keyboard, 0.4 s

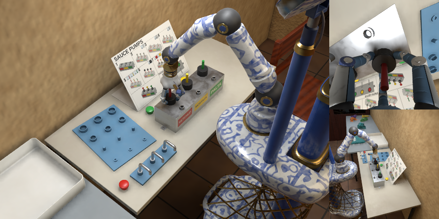R 11 1225 1257, -1 100 0, -99 -1 13, 49, tips 0 -32 146, 28 15 146, -31 12 146. Base. Camera 2153, -1 72 69, 100 1 0

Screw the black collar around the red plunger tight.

> e49 x15 index -1 4 0 middle 0 -4 -2
